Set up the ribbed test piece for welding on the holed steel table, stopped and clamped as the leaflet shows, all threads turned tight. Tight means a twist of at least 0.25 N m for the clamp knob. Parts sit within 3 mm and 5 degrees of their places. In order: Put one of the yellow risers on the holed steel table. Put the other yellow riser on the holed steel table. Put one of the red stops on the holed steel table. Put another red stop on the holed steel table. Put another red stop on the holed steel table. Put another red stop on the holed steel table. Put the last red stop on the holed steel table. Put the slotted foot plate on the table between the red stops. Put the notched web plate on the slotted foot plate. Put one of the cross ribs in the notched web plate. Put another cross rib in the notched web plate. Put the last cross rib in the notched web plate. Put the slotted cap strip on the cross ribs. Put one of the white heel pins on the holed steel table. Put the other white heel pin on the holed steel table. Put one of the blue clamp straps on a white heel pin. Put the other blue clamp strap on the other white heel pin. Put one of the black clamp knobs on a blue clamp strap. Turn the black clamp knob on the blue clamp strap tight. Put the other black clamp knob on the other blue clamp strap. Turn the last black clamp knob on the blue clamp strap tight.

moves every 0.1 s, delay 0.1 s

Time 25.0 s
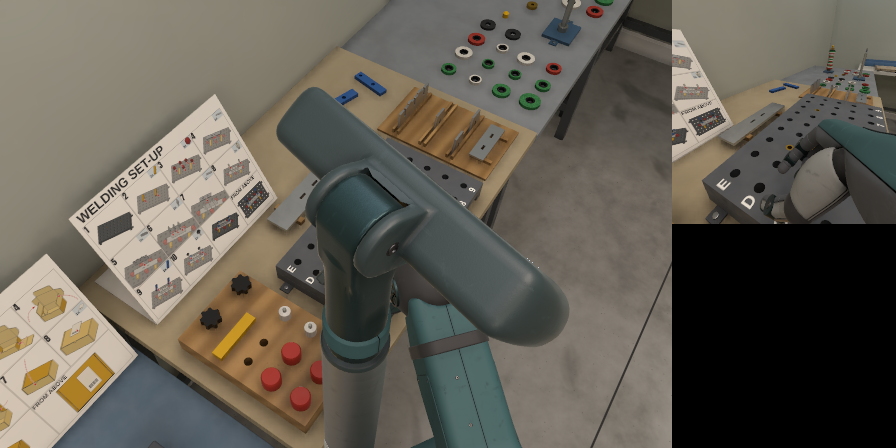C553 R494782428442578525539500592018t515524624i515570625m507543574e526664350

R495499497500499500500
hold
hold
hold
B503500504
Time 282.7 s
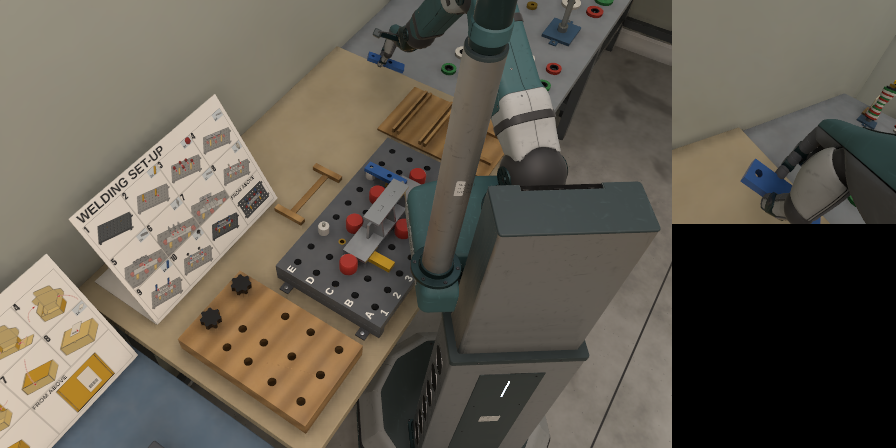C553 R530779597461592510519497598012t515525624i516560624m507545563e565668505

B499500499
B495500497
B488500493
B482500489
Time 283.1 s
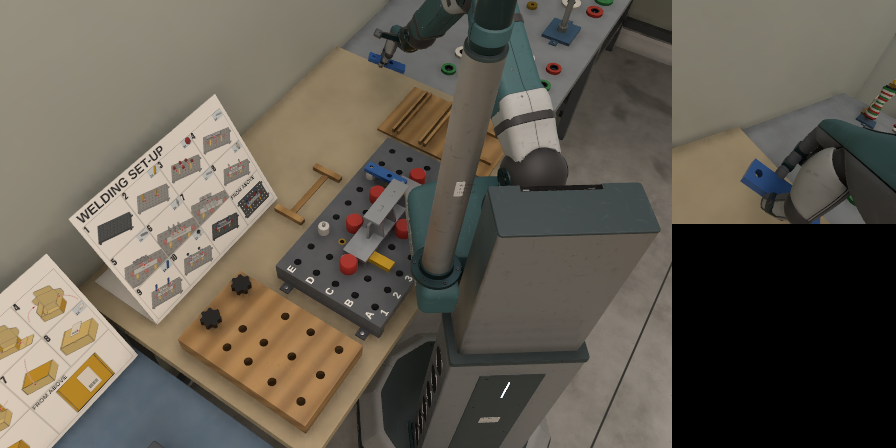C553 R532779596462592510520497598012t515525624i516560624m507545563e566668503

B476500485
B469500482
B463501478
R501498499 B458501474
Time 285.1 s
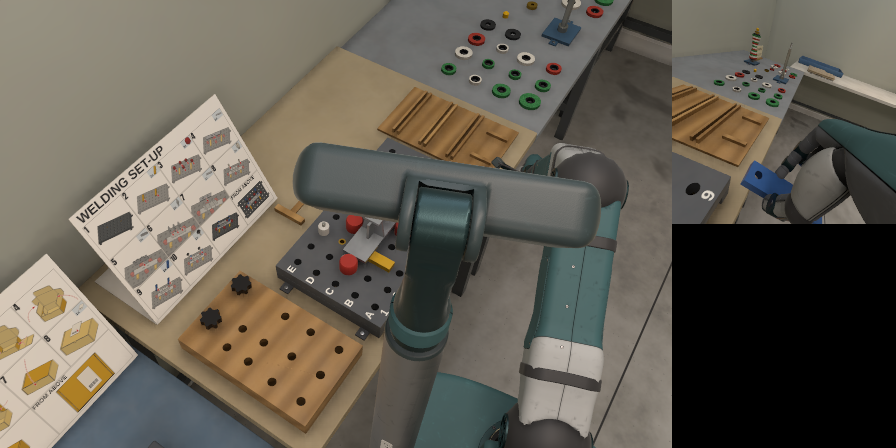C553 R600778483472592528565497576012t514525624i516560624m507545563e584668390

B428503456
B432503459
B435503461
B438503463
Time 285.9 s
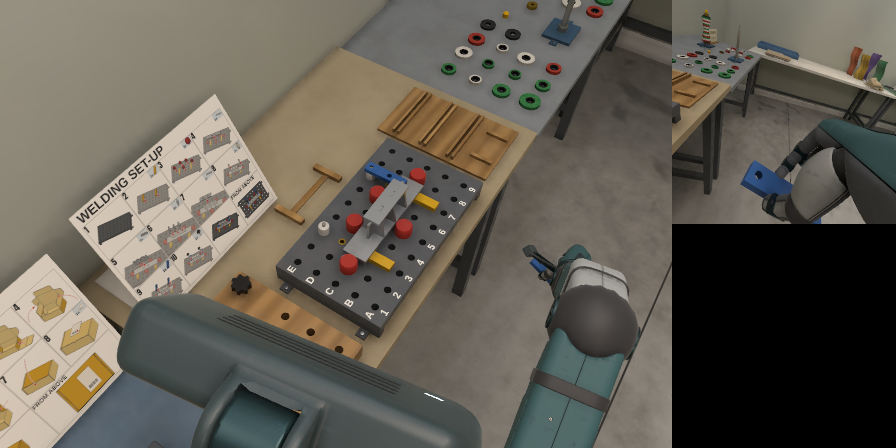C553 R610779423479592534581497558012t514525624i516560624m507545563e572668333

B463501479
B469501484
R499500501 B475501486
B482501489
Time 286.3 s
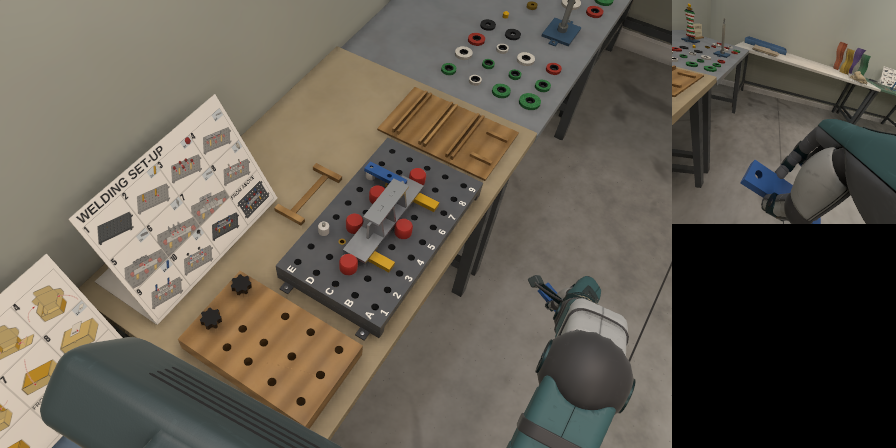C553 R610778409481592535584497554012t514525624i516560624m507545563e568668322

B488501494
B494501497
B498501502
B500501512
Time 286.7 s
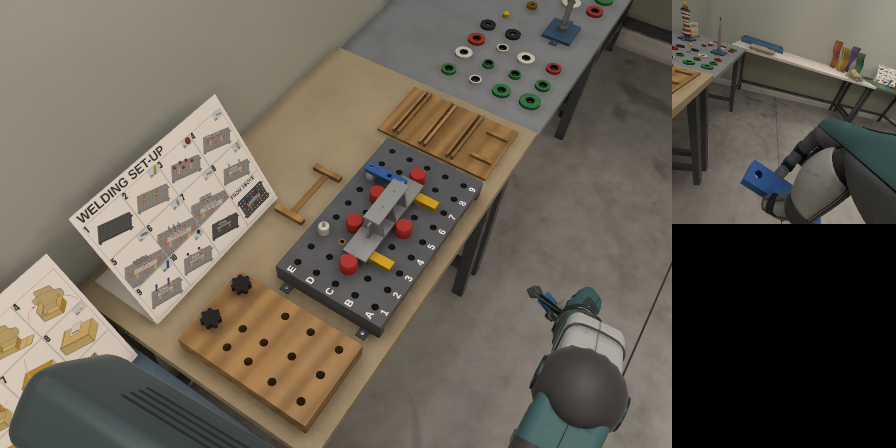C553 R609778405481592535585497553012t514525624i516560624m507545563e566668317

B500501525
R499499500 B500501538
B500501550
R499499500 B500501560
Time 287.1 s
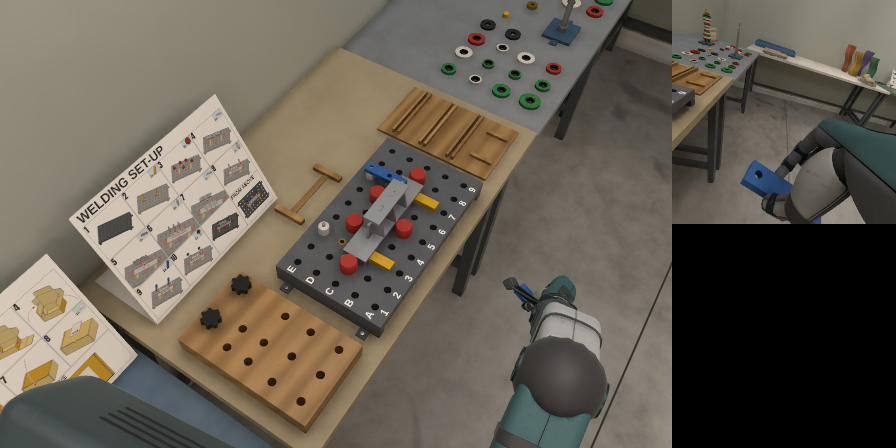C553 R595779412478592533580497560012t514525624i516560624m507545563e561668320

B500501569
R499499500 B500501575
B500501580
B499501581
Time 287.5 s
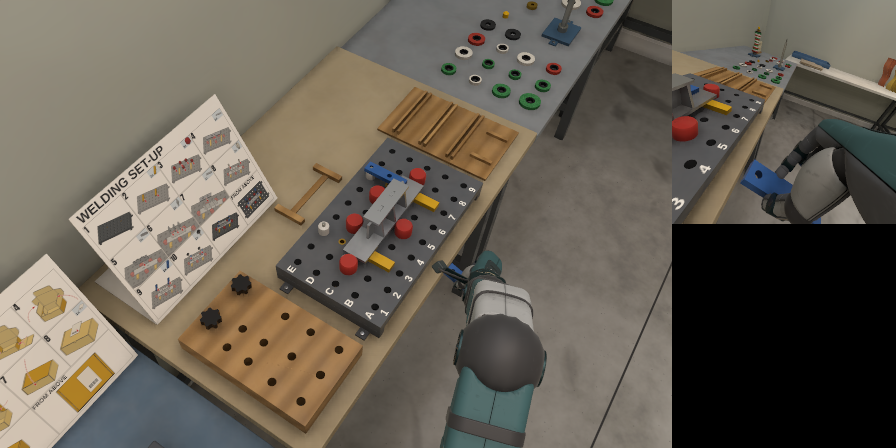C553 R554779426471592527564497577012t514525624i516560624m507545563e540668329

B499501581
R500499499500500500500 B499501578
B500501573
B499501565
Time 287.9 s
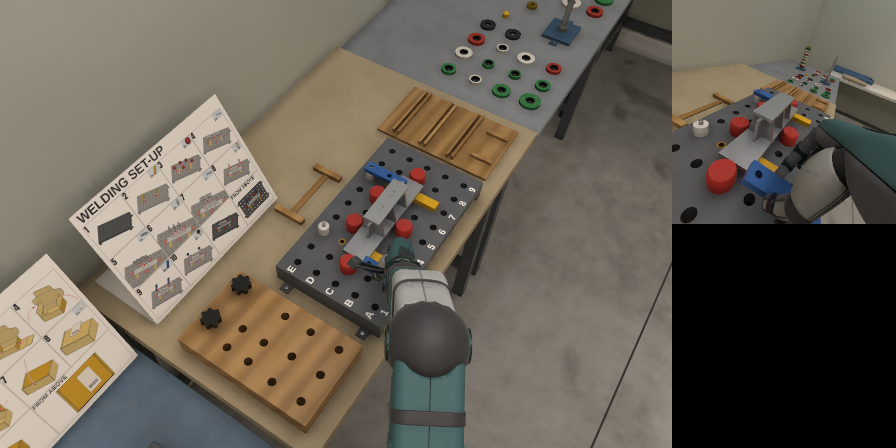C553 R513779430466592520545497589012t514525624i516560624m507545563e521668332

B499501556
R501498500 B499501546
R501498500 B499501535
B499501521
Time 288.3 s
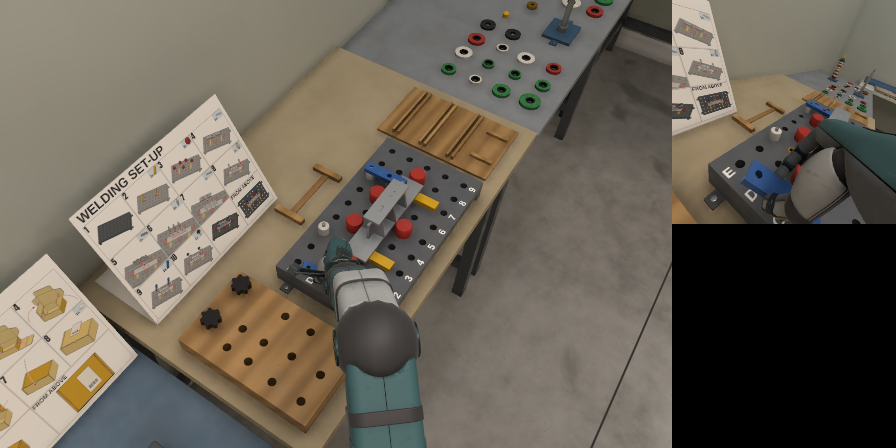C553 R489778428463592516534497594012t514525624i516560624m507545563e511668332

R502499500
R502499500
Rt504526492
hold
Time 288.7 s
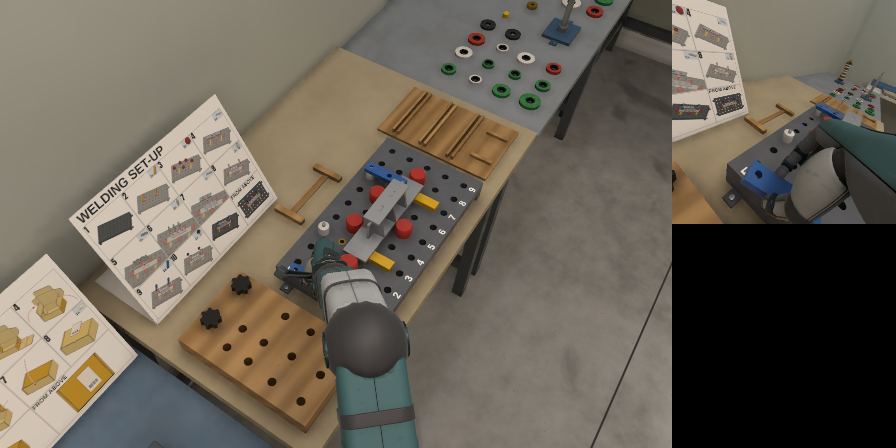C553 R485779427463592515531497595012t514525624i516560624m507545563e508668331

hold
R501495502500501500500 B500500500
R504491505500502501500
R508491513500505503500
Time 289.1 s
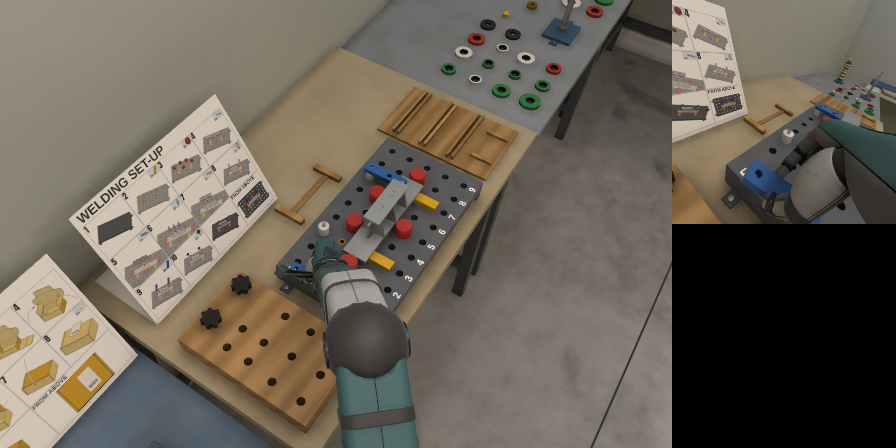C553 R486777428463591515533497595012t515525624i516560624m507545563e508667331

R512493521501507505500
R517494530501510506500
R519493534501511508500
R521492536502512508500
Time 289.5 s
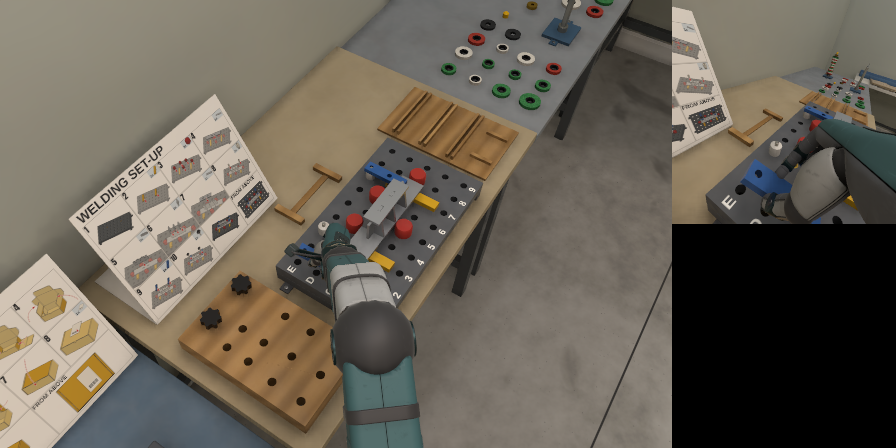C553 R490775437458589520542500591012t515525624i516560624m507545563e510670333

R521492537503511508500
R521493537503511508500
R521495535503510508500
R517502526503508506500
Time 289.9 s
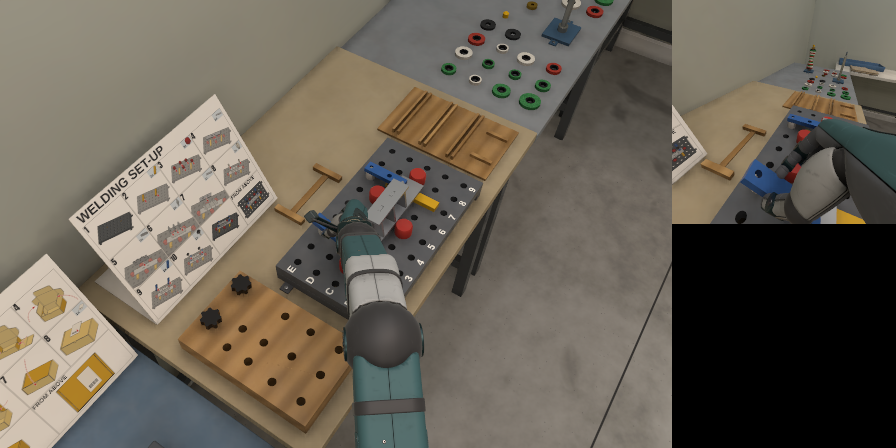C553 R498772453452582530556503583012t515525624i516560624m507545563e514679338

R511509517502505503500
R506510507
R503505502501501500500
hold
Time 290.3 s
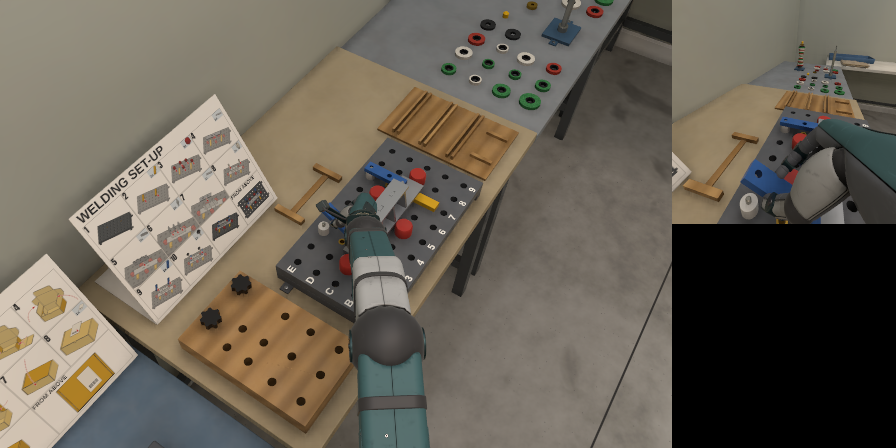C553 R502775459450580535561504579012t515525624i516560624m507545563e516688341

hold
R500499500
hold
R500499500500500500500
R500500500499500500500
R500502500497500499500
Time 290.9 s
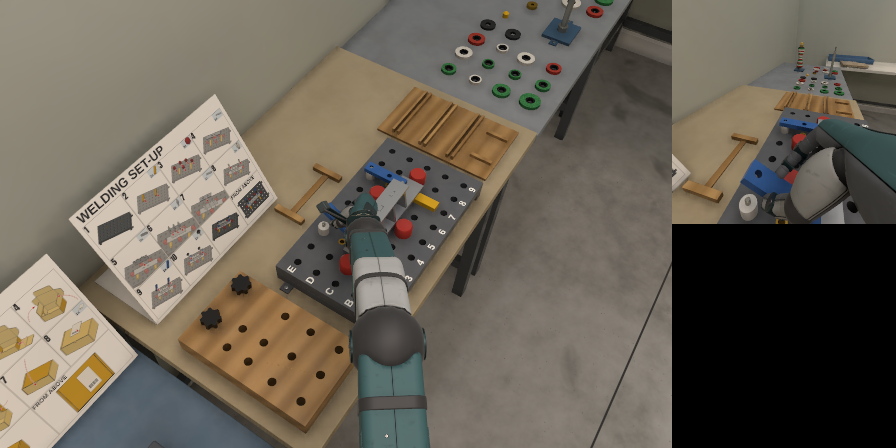C553 R502775459450579535561503579012t515525624i516560624m507545563e516688341

R499503500495499499500
R499503500495499499500
R499502501495499499500
R500502501495499499500
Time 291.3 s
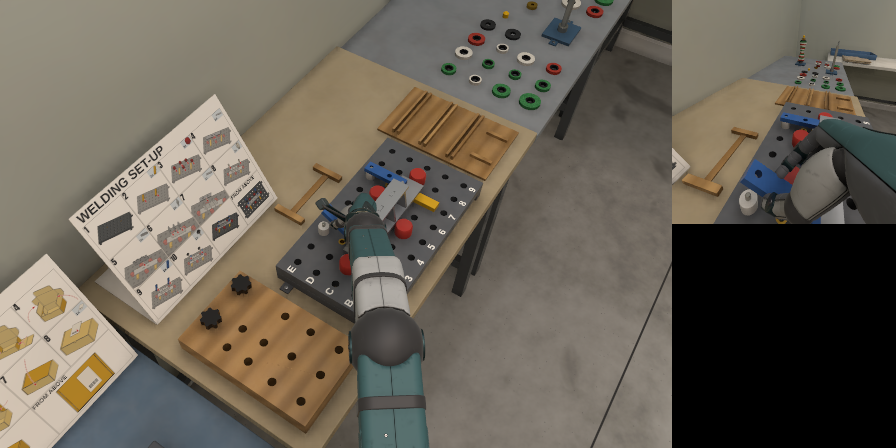C553 R502776459451582530560507579012t515525624i516560624m507545563e515690342

R500503501494499499500
R500503501495500499500
R498506502497500500500
R497510502
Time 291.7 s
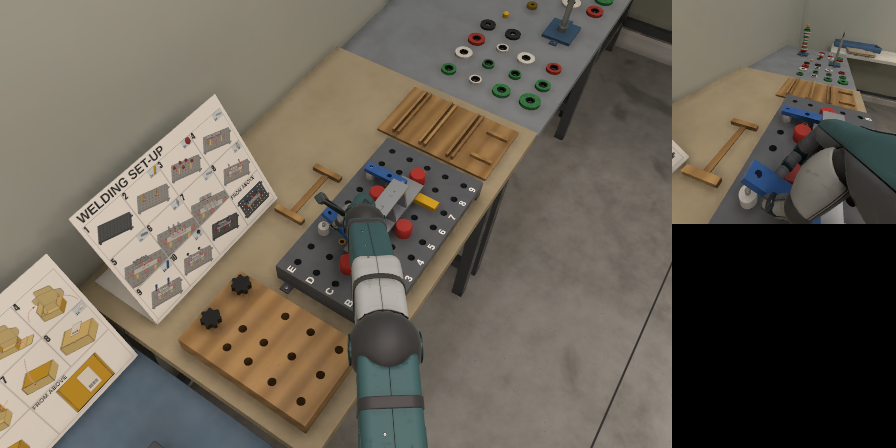C553 R501778460452584523560513579012t515525624i516560624m507545563e515695343

R496512503
R496512503501500500500
R498509502
R499505501501500500500
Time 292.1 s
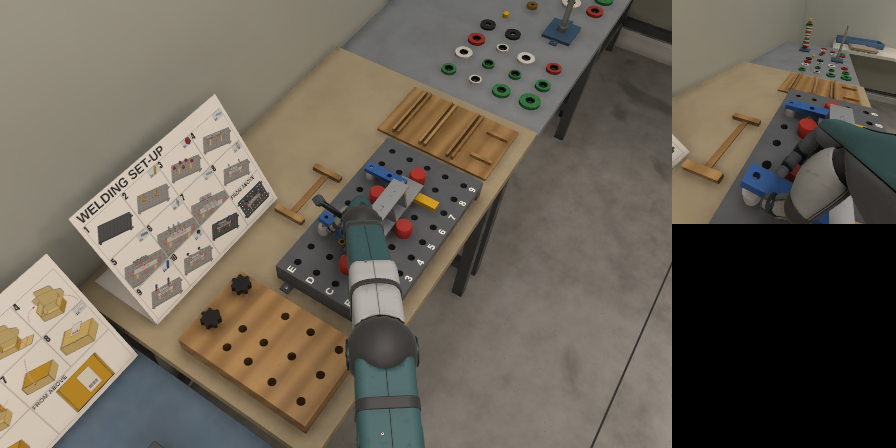C553 R500783461451584523559513579012t515525624i516560624m507545563e515700344

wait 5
R499500500
R498500500
hold
hold
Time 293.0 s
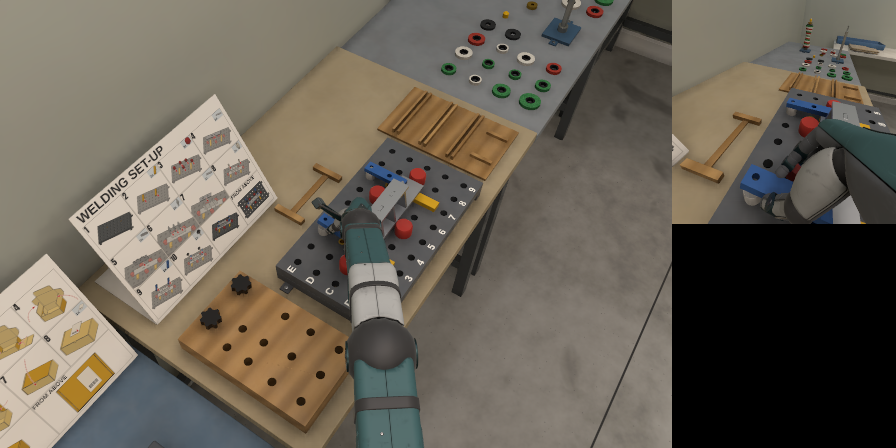C553 R499784461451584523559513580012t515525624i516559624m507545563e514701344

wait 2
R498501501499499499500
R498502501499498499500
R498502501
R499502501
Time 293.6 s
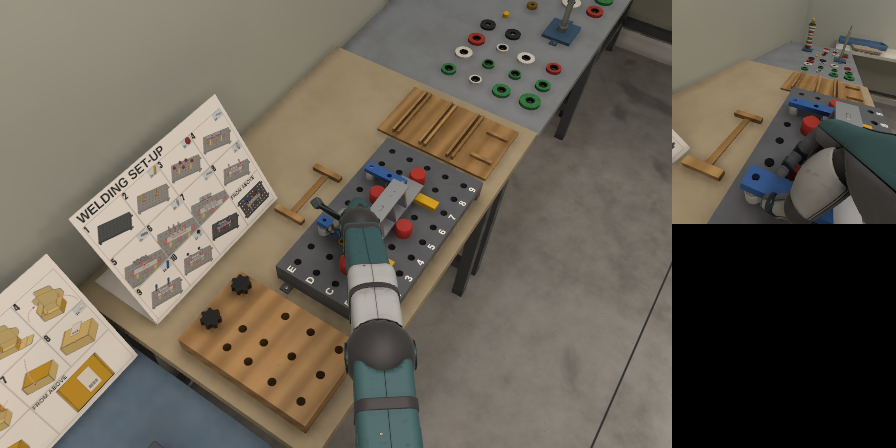C553 R499785461452585521558513580012t515525624i516559624m507545563e514703344

R499504501
R499505501
R499505500
R499503500
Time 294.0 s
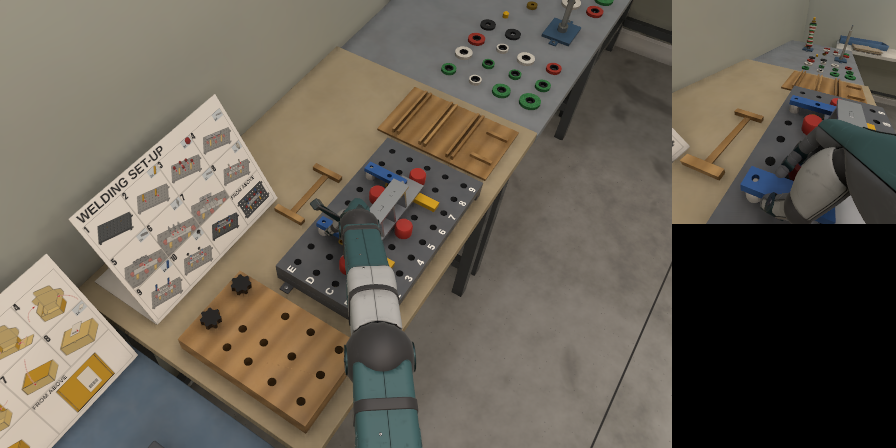C553 R499786462452585521558513580012t515525624i516559624m507545563e514704344

hold
hold
R500500500
hold
hold
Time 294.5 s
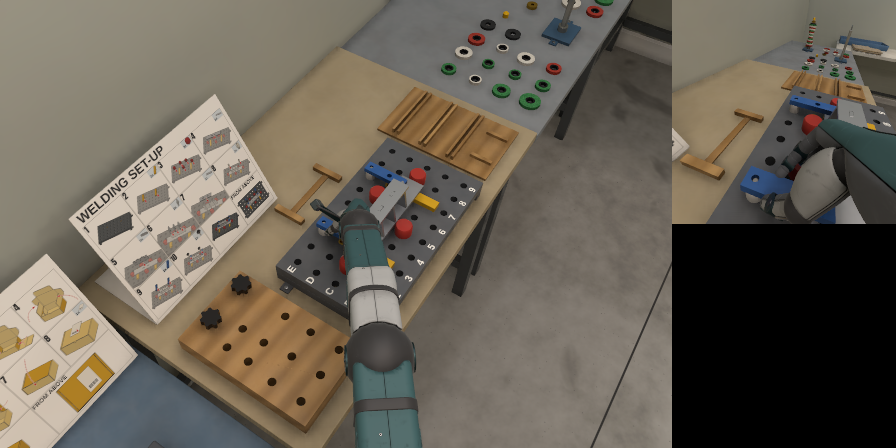C553 R499786462452585521558513580012t515524624i516559624m507545563e514704344

hold
R500500500
hold
hold
hold
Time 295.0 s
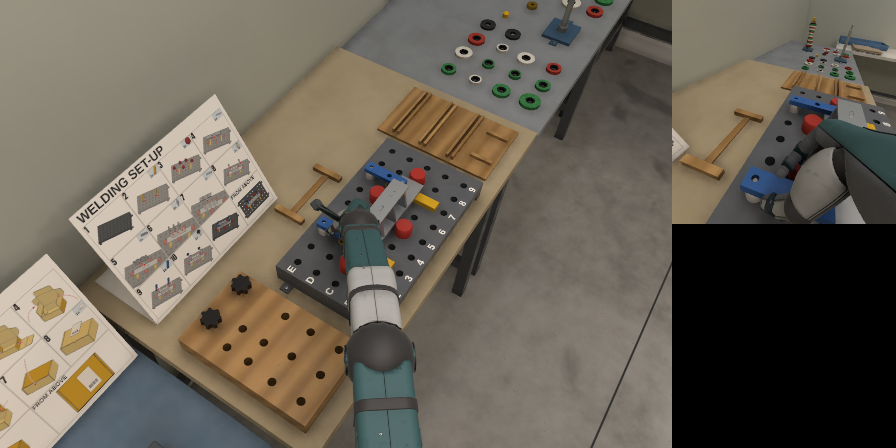C553 R499786462452585521558513580012t515524624i516559624m507545563e514704344

Rt502527491i504478491
R500500500500500500500t501516496i502488495
Rt500501500i500499500
Rt500498500i500502500
Rt500496500i500504500
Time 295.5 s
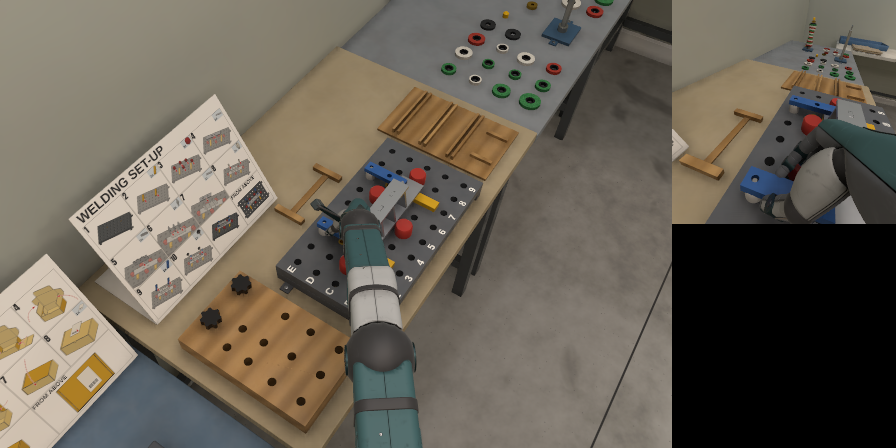C553 R499786462452585521558513580015t515522625i516560624m507545563e514704344

Ri500504500
hold
Rt500499500
Rt500501500i500503501m500499504
R499498500t500502500i499505501m500500506
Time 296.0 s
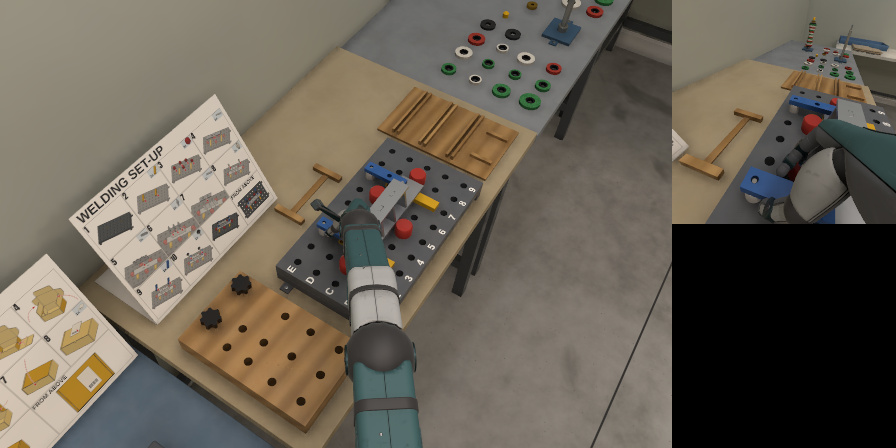C553 R499786462452585521558513580019t515520624i516564624m507545563e514704344

R496495501i499505501
R495493502t500502500m499500506
R496492502i500502500m499500502
R497493502501500500500m500500502
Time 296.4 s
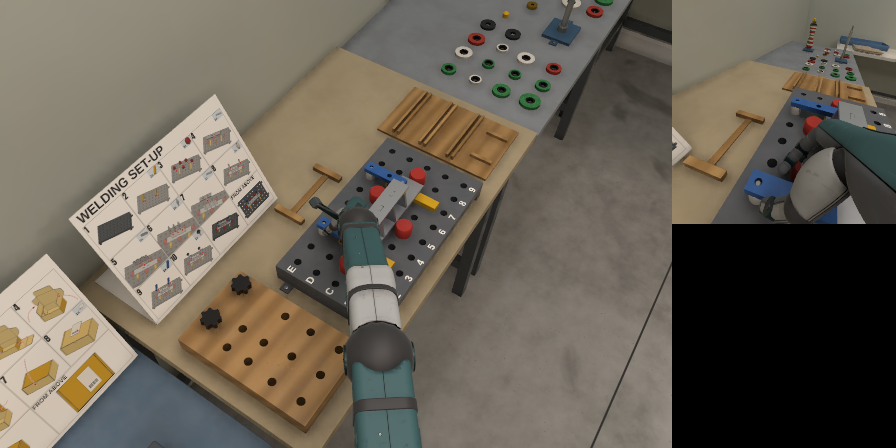C553 R498784462452585521558513580020t515522624i515569625m506544570e514704344

Ri500501500m500500502
R499499500500500500500
Rm500500502
Rm500500502
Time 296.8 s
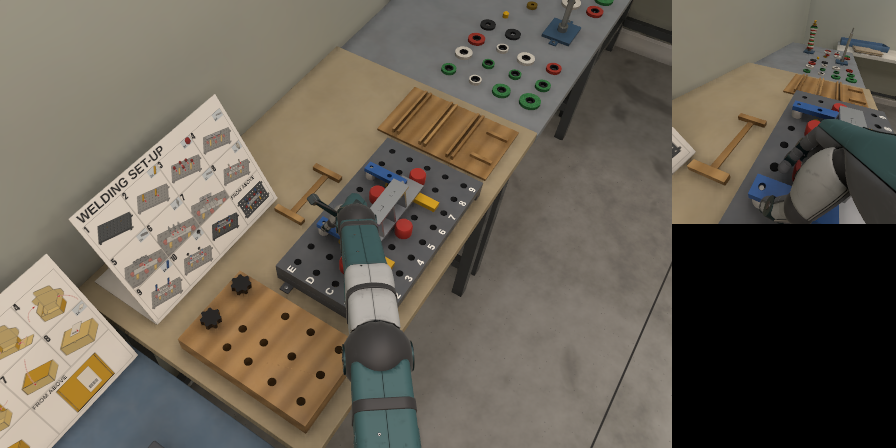C553 R497783463451585522558513581020t515522624i515571625m506544572e514703344

R498495498500499499500t500490500i500510500
R493483494499497498500
R485478487499494496500i500509500
R474486477498489494500
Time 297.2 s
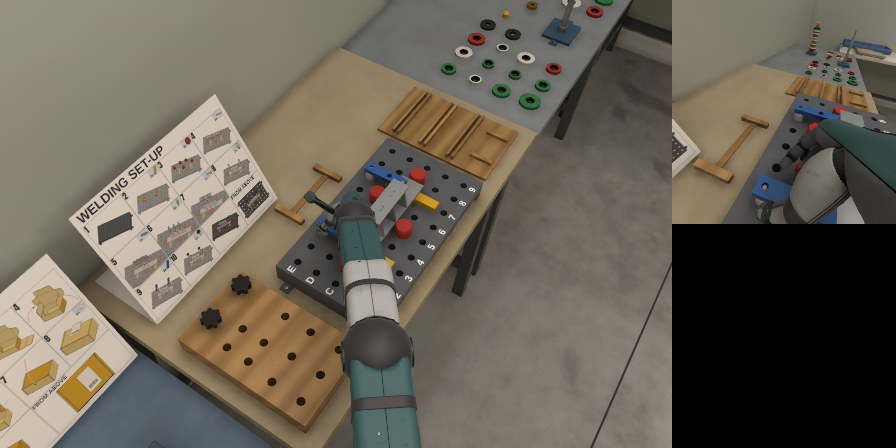C553 R494777460453586519554512583033t515514624i515580625m506544574e512696343

R466497471497485492500
R463501470497484491500
R464501470497483491500
R465501470498483491500
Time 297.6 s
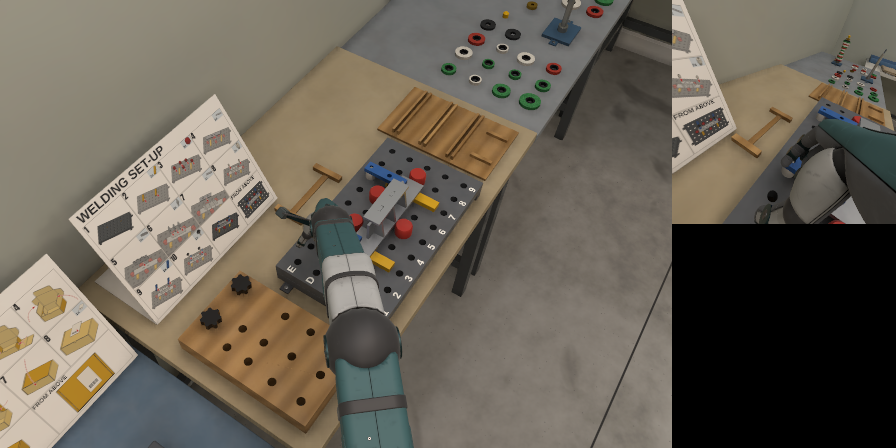C553 R481777448461592506536509593035t515513624i515581625m506544574e506686339

R466501471499483491500
R466501472499483492500
R466501472500483492500
R467501473500483492500
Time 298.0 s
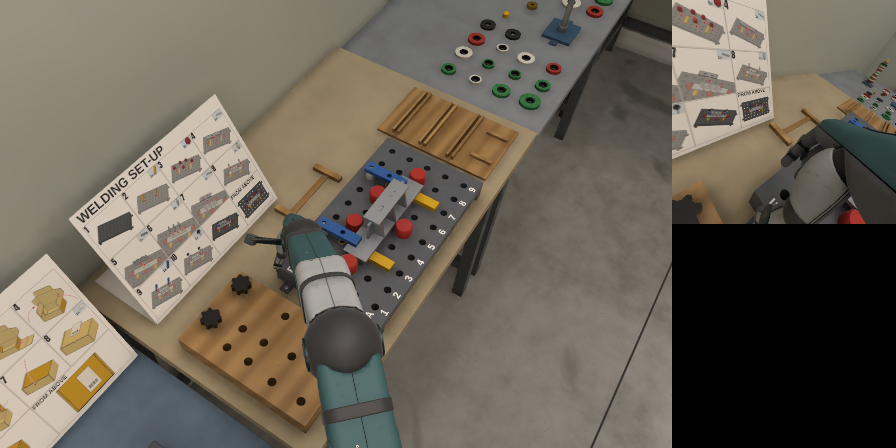C553 R468778436472596497514507599035t515513624i515581625m506544574e500679336

R467501473501483493500
R467501472501483493500
R468501472502483493500
R468501473502483493500
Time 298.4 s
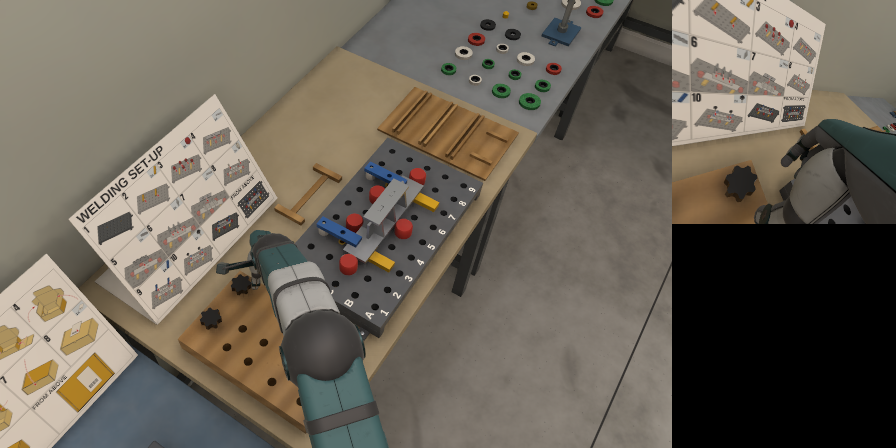C553 R455778424484598494490504599035t515513624i515581625m506544574e494674332

R468501473503483493500
R468501472503483493500
R470501472504484494500
R471501474504484495500
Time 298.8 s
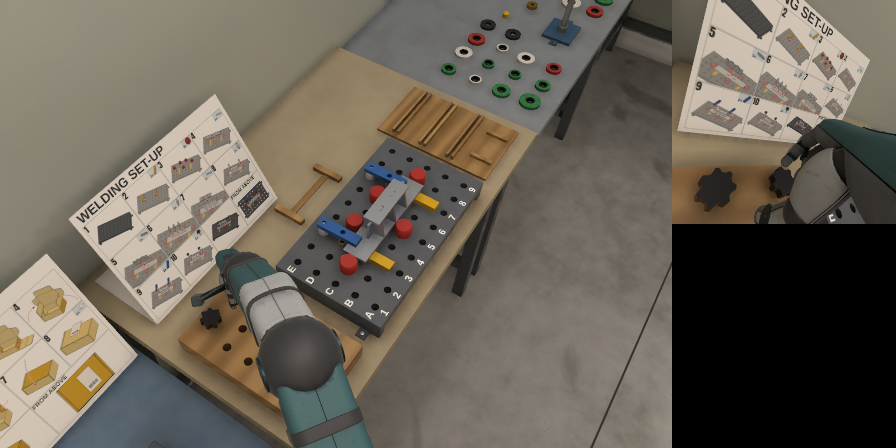C553 R443779414494600497467501594035t515513624i515581625m506544574e488671327

R475504478503487495500
R482509485502491497500
R489511491501495498500
R495508495
